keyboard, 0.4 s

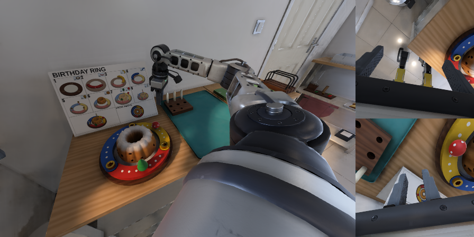R -90 310 509, -12 99 2, -19 0 -98, 28. L -398 205 88, 0 100 0, 58 0 81, 110. Base. Head -54 40. Camera 440, 0 64 77, 100 0 0

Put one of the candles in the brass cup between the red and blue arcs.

R> d14 r2 w85 i2 e21 j5
